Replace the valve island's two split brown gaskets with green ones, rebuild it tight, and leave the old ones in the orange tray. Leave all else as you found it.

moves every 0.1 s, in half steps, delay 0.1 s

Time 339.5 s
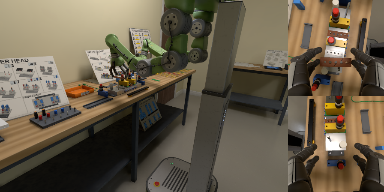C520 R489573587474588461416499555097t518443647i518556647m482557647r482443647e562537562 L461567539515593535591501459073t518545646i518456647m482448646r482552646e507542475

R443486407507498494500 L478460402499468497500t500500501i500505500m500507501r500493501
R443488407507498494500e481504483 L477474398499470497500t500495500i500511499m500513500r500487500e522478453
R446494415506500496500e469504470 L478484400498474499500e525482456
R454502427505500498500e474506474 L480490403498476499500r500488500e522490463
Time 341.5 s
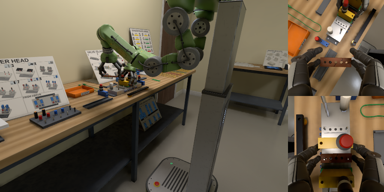C520 R470587556480593469416500554074t518454647i518544647m482551646r482449647e553546549 L452558503502593538600500495070t518543646i518457647m482450646r482550646e516537459

Rt500496499i500507499m500497500 Lm500530497r500470497
Ri500507499r500503500 Lm500531497r500469497
R502498501t500499500i500502500r500504500 Lm500532496r500467496
Rm500495500 Lm500534496r500466496
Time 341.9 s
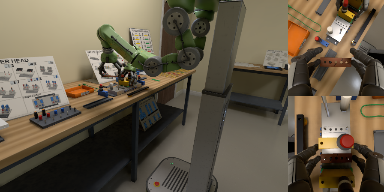C520 R470587556480593469416500554084t518451646i518551646m482552646r482449646e553546549 L452558502502593538600500495070t518543646i518457647m482450646r482550646e516537459

Rr500505500 Lm500535495r500465495
R502498501i500499500m500494501 Lm500536495r500464495
Rm500494501r500506500 L504498502m500537494r500463494
R502498501m500493501 Lm500538494r500462494
Rr500506500 Lm500539493r500460493
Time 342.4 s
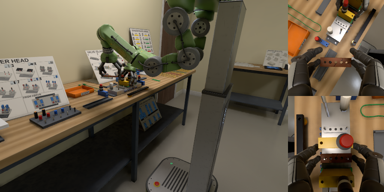C520 R470587556480593469416500554083t518451647i518550647m482551647r482449646e553546549 L452558503502593538600500495070t518543646i518457647m482450646r482550646e516537459

Rm500492500r500507500 L503500499m500541493r500459493
R502496501 Lm500542492r500458492
R502488501m500492500r500508500 Lm500543492r500457492
R503476499t500502500i500497500m500497500r500504500 Lm500544491r500456491
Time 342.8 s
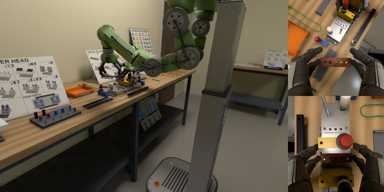C520 R470587557480593469416500554083t518451647i518549647m482551647r482449646e553546550 L452559503502593538600500495070t518543646i518457647m482450646r482550646e516537459

R503458499t500504500i500495500m500499500r500502500 Lm500545491r500455491
R503442499i500495500m500499500r500501500
R502424501i500496500m500499500
R503414503t500501500m500499500
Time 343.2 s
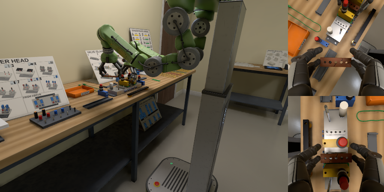C520 R470577557479593469416500554075t518454647i518545647m482552646r482448646e552543550 L452559503502593538600500495070t518543646i518457647m482450646r482550646e516537459

R510418517t500501500
R519432532t500498500i500497500m500497501r500504501
R528454553t500502500i500492500m500491501r500510501
R536476571t500504500i500489499m500487500r500513500
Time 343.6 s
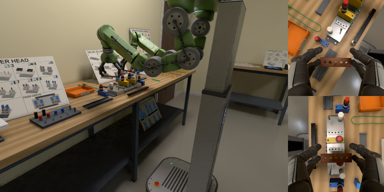C520 R472561561479593469416499554072t518454647i518542647m482552647r482449646e550535552 L452559503502593538600500495070t518543646i518457647m482450646r482550646e516537459

R544490592t500505500
R550494603r500512500
R553496608
R554496609t500498500i500510501m500491500r500509500
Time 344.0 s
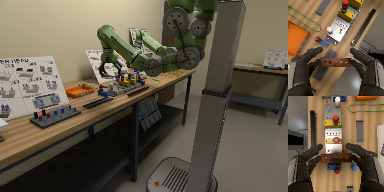C520 R482559582479593468416500554058t518459647i518532646m482551647r482450647e554529560 L452559503502593538600500495070t518543646i518457647m482450646r482550646e516537459

R552496606m500489500r500510500
R547494595m500487500r500512500
R537496572m500486499r500513500
R524498547m500484499r500514499
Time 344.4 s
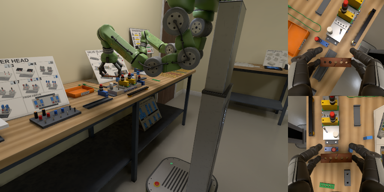C520 R492558604480592468416500554069t518457647i518542647m482551647r482450647e556523570 L452559503502593538600500495070t518543646i518457647m482450646r482550646e516537459

R511498522i500501500m500483499r500516499e502484512 Le497502501
R505498504m500482499r500518499
Rm500481499r500519499
Rm500479499r500520499
